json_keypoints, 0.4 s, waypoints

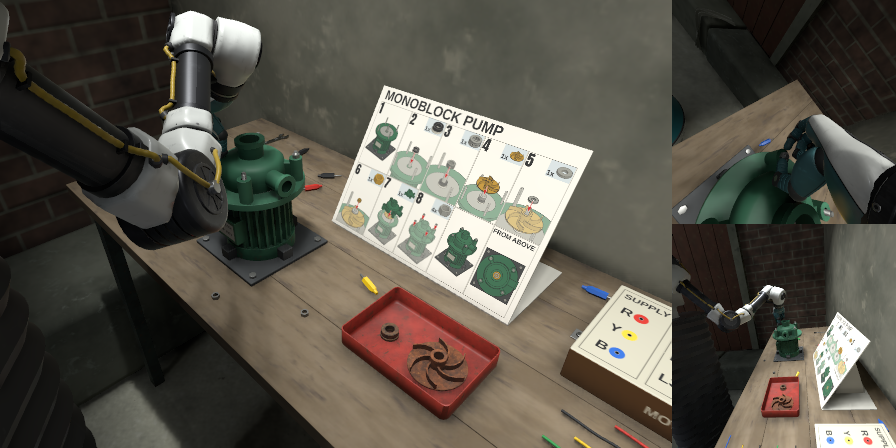R 505 -300 190, -2 -10 -99, 57 82 -9, 5, tips 18 34 107, 17 65 108, 7 44 74, -10 41 66, -21 39 59. Base. Camera -315 -439 592, 82 -9 -57, -12 -99 -1
{"arm": {"points": [507.3, -288.2, 309.7, 497.6, -310.3, 191.4, 511.9, -289.7, 189.1], "thumb": [17.8, 34.0, 107.0], "index": [17.4, 64.6, 108.4], "middle": [6.7, 43.8, 74.4], "ring": [-9.6, 40.6, 65.9], "little": [-21.4, 38.8, 59.3]}, "base": [0.0, 0.0, 0.000]}

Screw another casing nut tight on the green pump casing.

{"arm": {"points": [508.0, -288.3, 311.2, 503.8, -308.5, 192.6, 509.0, -289.3, 190.8], "thumb": [18.7, 38.6, 102.9], "index": [19.2, 54.0, 104.4], "middle": [6.7, 43.9, 71.1], "ring": [-9.6, 40.7, 63.0], "little": [-20.4, 38.9, 56.4]}, "base": [0.0, -0.1, 0.000]}
